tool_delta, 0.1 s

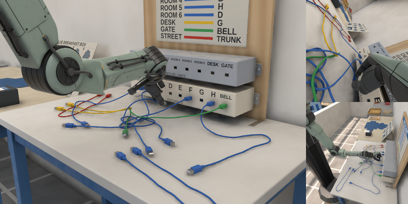R 17 312 1128, 37 84 40, -40 -25 88, 0, tips 20 43 149, 22 72 150, 8 54 77, -13 50 68. Base. Camera 366, 0 27 96, 100 2 0

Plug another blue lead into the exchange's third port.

R488519470495490490499t502514496i502486495m500500499r499502499 B500500500
